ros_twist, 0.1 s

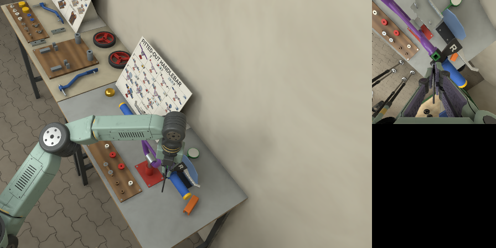R 797 -54 256, 0 0 -100, 74 -67 0, 4. Base. Camera 404 -501 1263, 44 45 -78, 82 -56 14

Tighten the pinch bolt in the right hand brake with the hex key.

twist: {linear: {x: 0.000, y: 0.000, z: 0.000}, angular: {x: 0.00, y: 0.00, z: -0.22}}
gripper: {position: 0.000}
cmd_vel: {linear: {x: 0.000, y: 0.000}, angular: {z: 0.00}}
